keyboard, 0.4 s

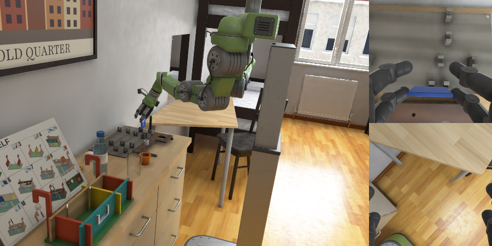R 352 462 2101, -25 90 36, 88 5 48, 126, tips 18 -74 147, 18 74 147, -18 74 147, -18 -74 147. L -193 555 1701, -42 90 13, 28 -1 96, 42, tips 19 29 147, 18 -29 146, -18 -34 148, -18 34 148. Base. Camera 686, 3 32 95, 100 -9 0

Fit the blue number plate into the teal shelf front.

L> a32 r47 s77 middle 0 4 -2 ring 0 -3 -2
